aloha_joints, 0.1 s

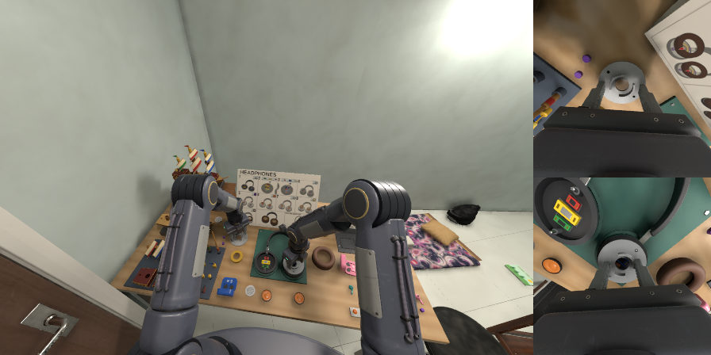R joints -22 56 -6 104 -30 30 -3, 432 -60 53, 0 0 -100, 74 -67 0, 45. L joints -6 61 -18 82 -7 37 45, 546 212 24, 0 -1 -100, 66 -75 0, 61. Torso joints 583. Base. Camera 60 11 808, 77 9 -63, 12 -99 0
[-0.110, 1.073, -0.306, 1.428, -0.127, 0.650, 0.785, 0.56, -0.380, 0.973, -0.103, 1.820, -0.520, 0.523, -0.049, 0.41, 0.583, 0.000, 0.000, 0.000]

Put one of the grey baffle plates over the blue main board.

[-0.104, 1.087, -0.305, 1.424, -0.127, 0.638, 0.784, 0.56, -0.380, 0.993, -0.110, 1.817, -0.525, 0.503, -0.043, 0.38, 0.583, 0.000, 0.000, 0.000]
